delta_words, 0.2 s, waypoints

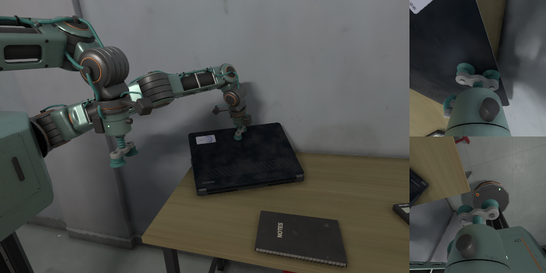R -190 238 491, 0 100 0, -30 0 -95, 40. L 117 400 970, 13 95 29, 51 -32 80, 40. Camera 525, -3 38 92, 100 8 0

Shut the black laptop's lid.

R away 2 tipaway 0 L left 3 down 53 away 27 tipnear 6 cw 1
